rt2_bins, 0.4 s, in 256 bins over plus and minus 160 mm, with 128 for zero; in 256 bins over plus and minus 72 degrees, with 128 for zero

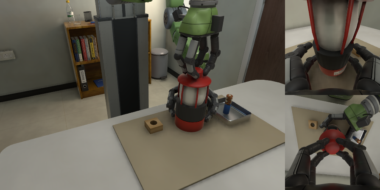R 596 -40 177, 0 0 -100, -18 98 0, 14, tips 19 -14 145, 18 16 145, -18 16 145, -18 -16 145. L 596 -40 50, 74 -62 -26, -65 -76 0, 104, tips 18 61 146, 18 -60 147, -18 -45 146, -18 47 146. Base. Camera 966 -344 372, -80 34 -50, 40 92 -2

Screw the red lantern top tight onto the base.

0 128 128 129 128 128 41 255 128 128 128 128 128 128 128 128 128 128 128 128 128 128 128 128 128 128 44 128 128 128 128 128 128 128 128 128 128 128 128 128 128 128
